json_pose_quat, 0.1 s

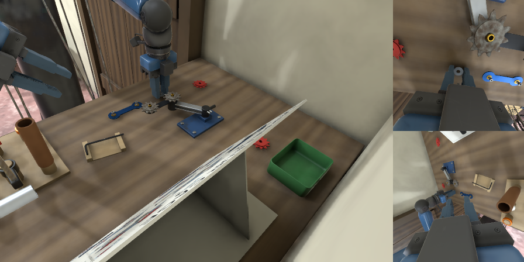R 382 -95 1034, 4 72 -69, 5 -69 -72, 28. L 283 193 840, 0 0 -100, 0 -100 0, 23. Base. Camera 808 -184 1276, -51 53 -68, 68 73 6
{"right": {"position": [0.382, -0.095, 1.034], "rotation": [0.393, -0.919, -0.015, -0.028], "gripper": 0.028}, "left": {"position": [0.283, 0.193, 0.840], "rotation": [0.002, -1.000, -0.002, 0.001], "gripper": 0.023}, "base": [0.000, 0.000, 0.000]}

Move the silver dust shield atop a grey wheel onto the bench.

{"right": {"position": [0.381, -0.095, 1.034]}, "left": {"position": [0.282, 0.193, 0.832], "rotation": [0.002, -1.000, -0.002, -0.001], "gripper": 0.000}}
